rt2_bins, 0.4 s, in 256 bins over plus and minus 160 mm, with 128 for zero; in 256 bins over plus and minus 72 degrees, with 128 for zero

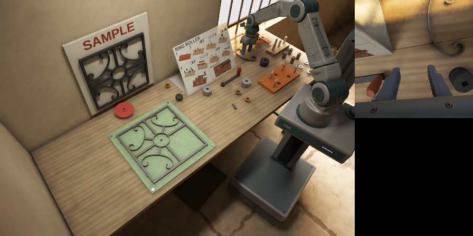R -219 -540 112, 0 0 -100, -97 25 0, 44. Base. Camera 1081 8 1134, -46 -40 -79, -66 75 0

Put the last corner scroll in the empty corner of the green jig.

0 94 127 111 128 128 137 153 128 128 128
